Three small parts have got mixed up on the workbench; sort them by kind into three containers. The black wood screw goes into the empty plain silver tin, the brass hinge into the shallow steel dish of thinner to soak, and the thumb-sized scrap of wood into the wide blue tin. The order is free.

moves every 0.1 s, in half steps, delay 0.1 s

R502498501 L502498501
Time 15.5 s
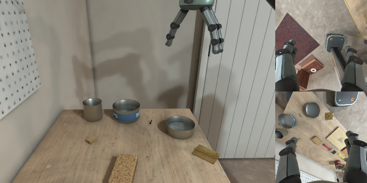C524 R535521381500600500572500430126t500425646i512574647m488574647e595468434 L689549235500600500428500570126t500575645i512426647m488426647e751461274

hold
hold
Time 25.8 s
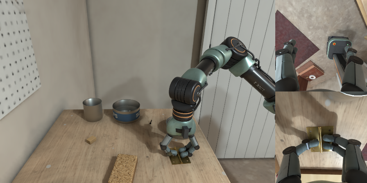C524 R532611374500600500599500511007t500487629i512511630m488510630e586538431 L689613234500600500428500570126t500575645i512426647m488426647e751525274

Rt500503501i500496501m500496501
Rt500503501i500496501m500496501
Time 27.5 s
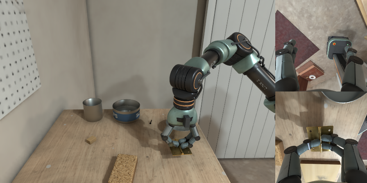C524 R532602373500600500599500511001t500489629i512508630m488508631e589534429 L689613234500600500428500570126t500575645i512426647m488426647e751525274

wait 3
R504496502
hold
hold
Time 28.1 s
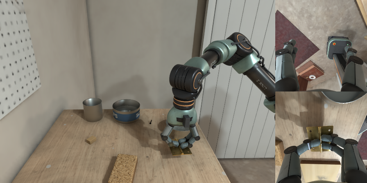C524 R532602374500600500599500511001t500489630i512508630m488508631e589534429 L689613234500600500428500570126t500575645i512426647m488426647e751525274

hold
R503484508505500498500
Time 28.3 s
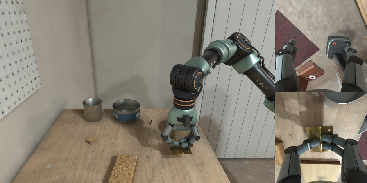C524 R532602374500600500599500511001t500489630i512508630m488508631e589534429 L689613234500600500428500570126t500575645i512426647m488426647e751525274

R506470520511502496500
R513464543518510495500t500507496i500495498m500494497
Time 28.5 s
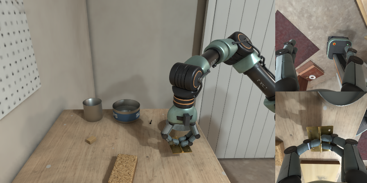C524 R532600375501600503599499511001t500489630i512508630m488508631e589533428 L689613235500600500428500570126t500575645i512426647m488426647e751525274

R518468570525516494500
R519476588529520494500
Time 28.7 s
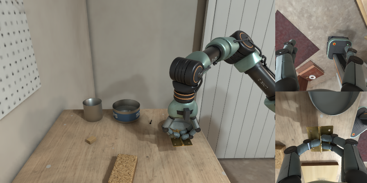C524 R534596381503599510600496506001t500489630i512508630m488508631e590532428 L689613234500600500428500570126t500575645i512426647m488426647e751525274

R522486596531522494500
R521492593530520496500
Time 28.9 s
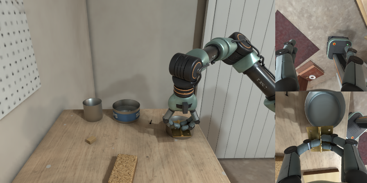C524 R536594391507598520600494497001t500489630i512507631m488508631e591534432 L689613235500600500428500570126t500575645i512426647m488426647e751525274

R520496586528518495500
R516498565521512497500
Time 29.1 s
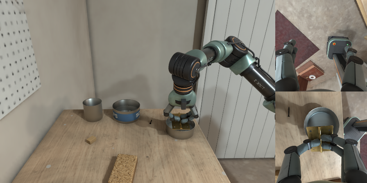C524 R538593401510595530599493489001t500489630i512507631m488508631e590538438 L689613235500600500428500570126t500575645i512426647m488426647e751525274

R511500543516506499500
R507498523510502498500
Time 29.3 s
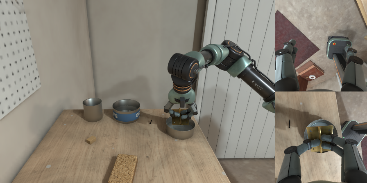C524 R539593407512593536599493485001t500489630i512507631m488508631e589542442 L689613235500600500428500570126t500575645i512426647m488426647e751525274

hold
hold
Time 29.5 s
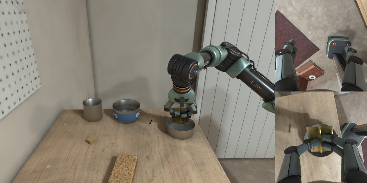C524 R540593409513592538598493484001t500489630i512507631m488508631e589544443 L689613235500600500428500570126t500575645i512426647m488426647e751525274

hold
R503506497497500501500
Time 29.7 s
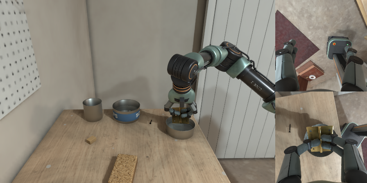C524 R540593409513591538598493484001t500489630i512507631m488508631e589544443 L689613234500600500428500570126t500575645i512426647m488426647e751525274

R505514494495500502500
R504518495495500502500
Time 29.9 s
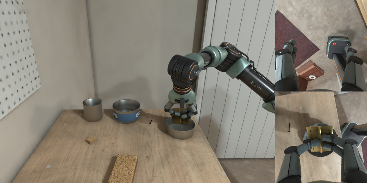C524 R540594409513592537599493484001t500489630i512507631m488508631e589545443 L689613234500600500428500570126t500575645i512426647m488426647e751525274

R503522497
R503530499
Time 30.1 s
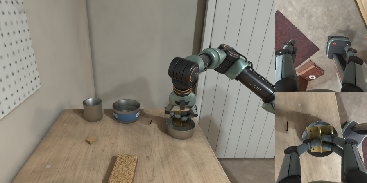C524 R540597408512593536599493485001t500489630i512507631m488508631e588547445 L689613235500600500428500570126t500575645i512426647m488426647e751525274

R502536501
R504530502
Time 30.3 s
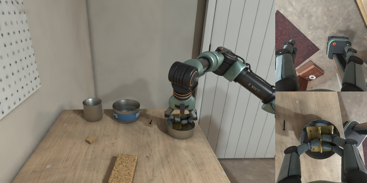C524 R540601408512593536599493485001t500489630i512507631m488508631e587550446 L689613234500600500428500570126t500575645i512426647m488426647e751525274

R504522502
R502510501
